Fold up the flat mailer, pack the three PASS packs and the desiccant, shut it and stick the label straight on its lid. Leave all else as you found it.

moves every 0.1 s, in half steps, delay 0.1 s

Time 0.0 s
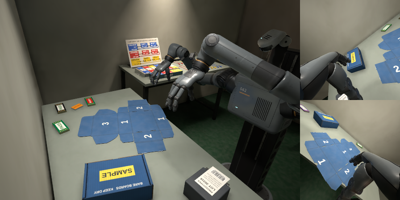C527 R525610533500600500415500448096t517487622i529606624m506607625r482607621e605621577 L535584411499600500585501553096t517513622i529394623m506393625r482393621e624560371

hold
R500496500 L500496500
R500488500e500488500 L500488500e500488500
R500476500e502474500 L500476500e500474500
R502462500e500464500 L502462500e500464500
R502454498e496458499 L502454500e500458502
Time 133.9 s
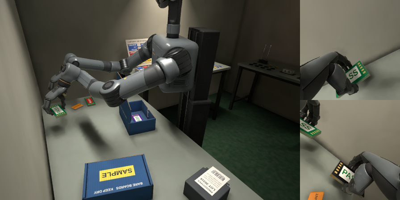C527 R361626522499600501413500450050t516512623i526579625m506579624r485579621e463598568 L381626461501600500575500566050t517488624i526422625m506421625r485422621e468582417

R589496565500516500500 L580500422500514498500
R587500565498516500500 L578502422498514498500
R581500562498514498500 L577502424498514498500
R550500539500508498500 L579502424500514498500
R518500513 L578502422500514498500e585484413
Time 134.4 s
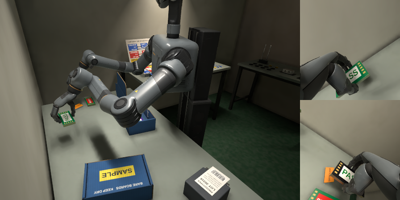C527 R383625540499600501407499463050t516512623i526579625m506579625r485579621e484605583 L402625441500600499583501555050t517488624i526422625m506421625r485422621e485585389

L576502419500514498500e591472418
L576502419500514498500e597464425
L578500422500514498500e604456432
L579500424500514498500e607440441
L577500424500512500500e609422451
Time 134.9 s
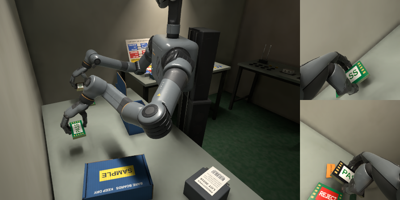C527 R385625541500600501407500464050t516512623i526579625m506579625r485579621e486606585 L423625420501600499590500544050t517488624i526422625m506421625r485422621e511578368

L571498426500512500500
L544498456
hold
L500500500
hold
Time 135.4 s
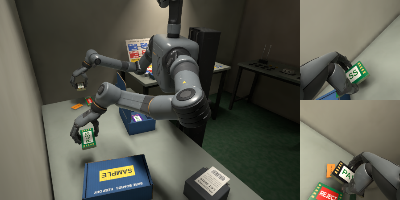C527 R386625541500600501407500464050t516512623i526579625m506579625r485579621e486605584 L438625407500600499593500536050t517488624i526422625m506421625r485422621e531561360

B499500500
B494500501
B484500502
B472500503
B461500505
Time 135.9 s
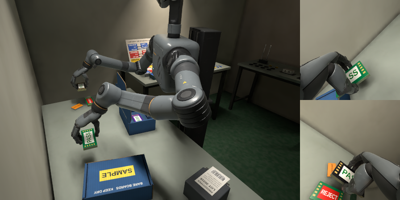C527 R388625541500600501407501463050t516512623i526579625m506579625r485579621e489605585 L440626407501600499593499536050t517488624i526422625m506421625r485422621e534562361

B452500506
B445500507
B439499507
B435499507
B434500506
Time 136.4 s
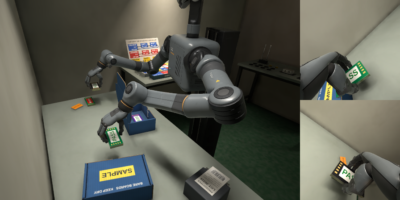C527 R413625543500600501408500462050t516512623i526579625m506579625r485579621e513605589 L468626410501600499592499538050t517488624i526422625m506421625r485422621e563562366

B435500504
B437500506
B443499507
B450500506
B459500504
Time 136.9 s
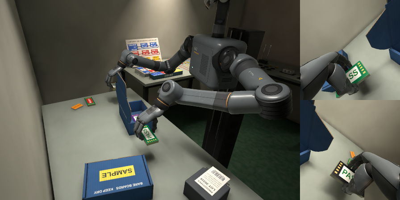C527 R446625547499600501409500459050t516512623i526579625m506579625r485579621e545605595 L504625415501600499591500540050t517488624i526422625m506421625r485422621e600562373

R496502499 B468500502
B480500502
B491500501
hold
hold
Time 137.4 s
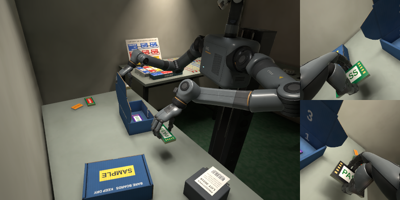C527 R461624549499600501409500459050t516512623i526579625m506579625r485579621e558605598 L520625418501600499591500541050t517488624i526422625m506421625r485422621e616562376

hold
hold
hold
hold
hold
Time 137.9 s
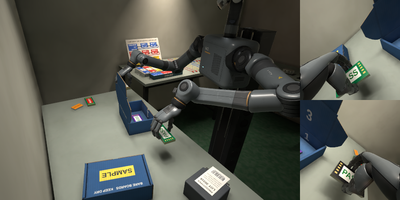C527 R460625549500600501409500458050t516512623i526579625m506579625r485579621e558605597 L520625417501600499591500541050t517488624i526422625m506421625r485422621e615562376

R527504507500502500500
R556508505
R556506469500502500500
R541502426500502500500
R530502402500502500500
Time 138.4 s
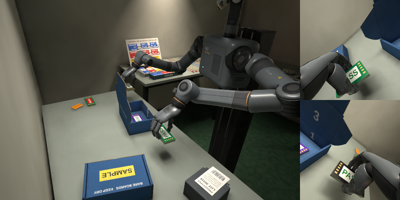C527 R469626547499600501408500460050t516512623i526579625m506579625r485579621e565608599 L519625418501600499591500541050t517488624i526422625m506421625r485422621e615562376

R527502397500502498500
R529498399500502500500
R530498404500502500500
R530500404498502500500
R528500401498502500500
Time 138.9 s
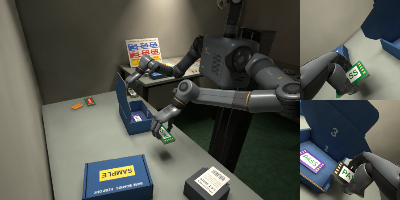C527 R477627520500600502408500462050t516512623i526579625m506579625r485579621e560612588 L519625417501600499591499541050t517488624i526422625m506421625r485422621e615562376

R529500399500502500500
R530500404500502500500
R529500410 Lt500483498m500505499r500503499
R525500419498502500500
R517500446
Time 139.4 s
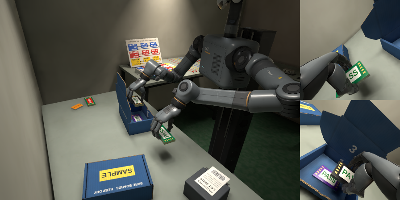C527 R485628494500600501407500464050t516513623i526579625m506579625r485579621e554616572 L519625417501600499591499541050t517488624i526422625m506421625r485422621e615562376

R508500475
R503498492
hold
hold
hold
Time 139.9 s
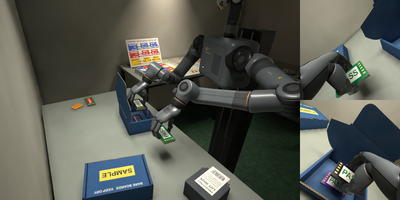C527 R487628486500600501406500465050t516512623i526579625m506579625r485579621e553616566 L519625417501600499591499541050t516488623i526422625m506421625r485421621e615562376

R500540500
R498580500
R500596500
R500586500
R500564500e513504508
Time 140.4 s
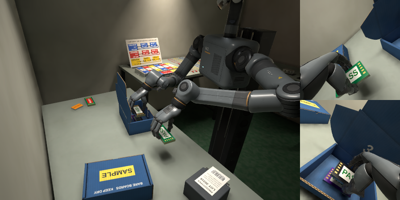C527 R487642486500600501406500465050t516513623i526579625m506579625r485579621e557618568 L519625417501600499591499541050t516488623i526422625m506421625r485421621e615562376

R502540500
R502518500
hold
R500498500
hold
hold
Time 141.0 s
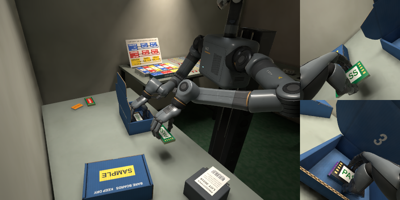C527 R487652486500600501407500465050t516512623i526579625m506579625r485579621e559619569 L519625417501600499591499541050t516488623i526422625m506421625r485421621e615562376

hold
R500496500
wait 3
Rt501509499i500495499m500498499r500499500
Rt500499500i500499500m500499500r500499500
Ri500501500m500501500r500501500 Lt502483498
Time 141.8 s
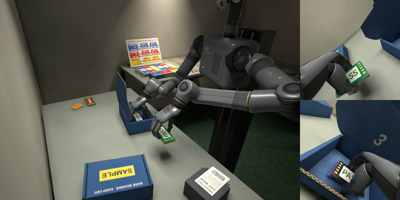C527 R487652486500600501407500464051t516512623i526579625m506580624r484580621e559619569 L519625417501600499591499541050t516488623i526422625m506421625r485421621e615562376

Rt500499500i500502500m500502500r500502500
Rt500499500i500502500m500503500r500503500
Rt500498500i500503500m500503500r500504500
Rt500494500i501507500m500506500r499507500
Rt501496500
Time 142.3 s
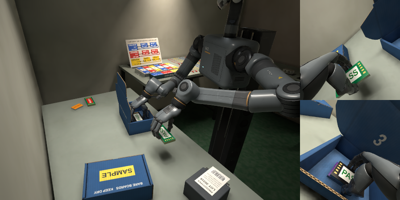C527 R487651486500600501407500464056t516509623i527582625m506583624r484583621e559619569 L519625417501600499591500541050t517488624i526422625m506421625r485422621e615562376

Rm500504500
hold
R500492500
R500478500
R500452500
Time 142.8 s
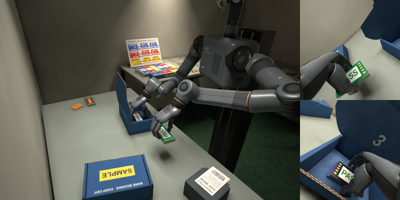C527 R487650486500600501407500464066t517506623i527588625m506588624r484588621e559619569 L519625417501600499591499541050t517488624i526422625m506421625r485422621e615562376

R500420498
R497402504
R493402519
R484424546 L490500523
R477460577 L474500561500502500500
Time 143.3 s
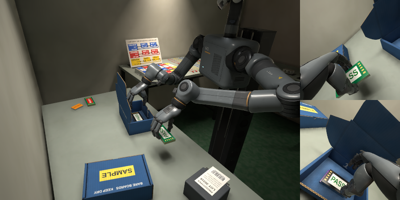C527 R486628488499600500407500464066t517506623i527588625m506588624r484588621e554616567 L519626417501600499591500542050t517488624i526422625m506421625r485422621e615562376

R472486599e512490561 L461502589
R469498604e518490566 L458502598498504500500
R471500605 L458502596
R473500603502502500500 L460502593500504500500
R473500603 L460502593e414540553
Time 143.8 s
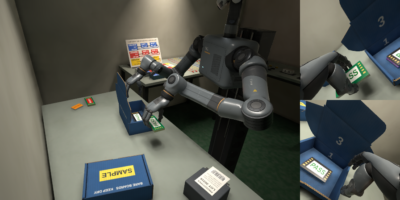C527 R478625515500600501406500465066t517506623i527588625m506588624r484588621e557614582 L508627441501600499592499539050t517488624i526422625m506421625r485422621e596580383

R471502601 L460502593500502500500e418530557
R469502602 L458502596500504500500e421526564
R471500605 L460504595e426522567
R471500603 L460504593e432516570
R471500603 L460502593502502502500e435510573
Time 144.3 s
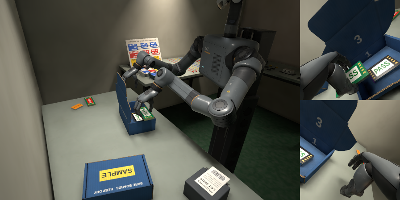C527 R469625543500600501406500465066t517506623i527588625m506588624r484588621e563610595 L497628466501600499593499537050t517488624i526422625m506421625r485422621e573589399

R479500578 L461500589502504502500e444504572
R492500537 L464502585500504500500e450500573
L471500566
R500500498 L486500534
L494498511
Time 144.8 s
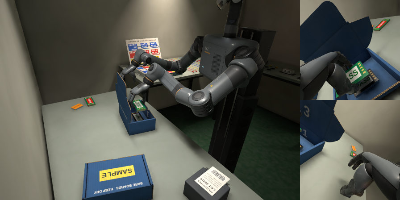C527 R466625556500600501406500465066t517506623i527588625m506588624r484588621e565607600 L487629487502600499594499535050t517488624i526422625m506421625r485422621e558590419

hold
hold
hold
Lt500483498
L502518498
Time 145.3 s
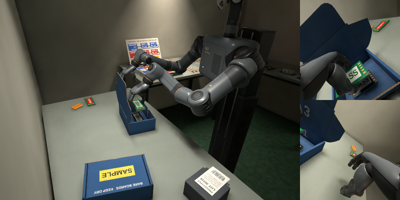C527 R466625556500600501406500465066t517506623i527588625m506588624r484588621e565607600 L487629488501600499594499535050t517488624i526422625m506421625r485422621e558590420

L500554498
L500576498
L500578498e513520504
L500564498e510514504
L500542498502498500500e508512503
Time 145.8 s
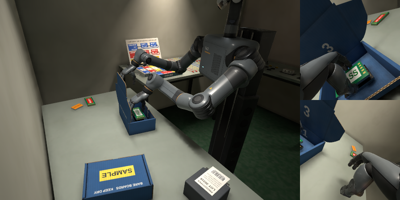C527 R466625556500600501406500465066t517506623i527588625m506588624r484588621e565607600 L486645487501600499594499535050t516488624i526422625m506421625r485422621e560594421

L502522500e504508503
L502508500500500502500
hold
L500502500
hold
Lt500492500i500505500m500502500r500501500
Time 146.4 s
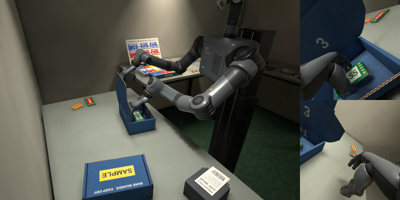C527 R466625556500600501406500465066t517506623i527588625m506588624r484588621e565607600 L487649487500600499593500536052t516489624i526421625m506421625r485421621e561596422

Lt500499500i500500501m500500501r500500501
Lt500501500i500499500m500499500r500499500
Lt500501500i500498500m500498500r500498500
Lt500502500i500498499m500498499r500498499
Lt500502500i500497500m500497500r500497500
Lt500506500i501493500m500493500r499493500
Lt501504500
hold
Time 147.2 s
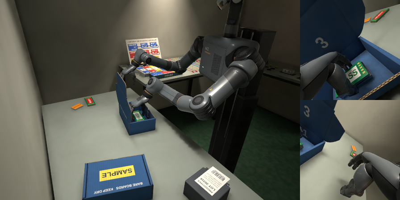C527 R466625556500600501406500465066t517506623i527588625m506588624r484588621e565607600 L487649487501600499593500536060t516493624i527416625m506416625r484417621e561596422

Lr500498500
L500492500
L500480500
L500456500t500499500
L500424498
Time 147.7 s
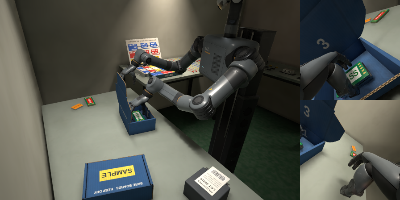C527 R466625556500600501406500465066t517506623i527588625m506588624r484588621e565607600 L487647487500600499593500536066t517495624i527412625m506412625r484412621e561595421

L504408487e489472480
L513414468e500472465
L525436445e517480448
L535470423500500498500e540490432
L540490407e557494422
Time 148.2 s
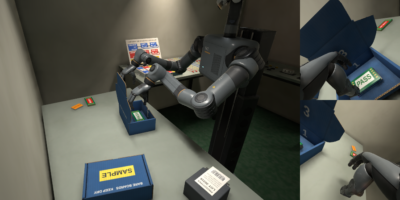C527 R466625556500600501406500465066t517506623i527588625m506588624r484588621e565607600 L489627481500600499593500536066t517494624i527412625m506412625r484412621e561590414

L540498405e565490424
L542500407
L542500407
L541500409
L542502407e583464439
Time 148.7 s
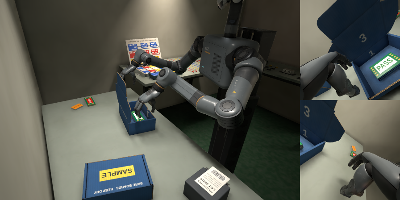C527 R466625556500600501406500465066t517506623i527588625m506588624r484588621e565607600 L501625456501600500593500536066t517494624i527412625m506412625r484412621e580587393

L540502405e584452443
L540500407
L542500407
L542500406500498500500
L532498426
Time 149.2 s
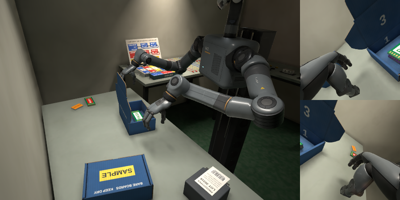C527 R466625556500600501406500465066t517506623i527588625m506588624r484588621e565607600 L513626431501600499594499535066t517494624i527412625m506412625r484412621e604574379

L516498466
hold
hold
hold
hold
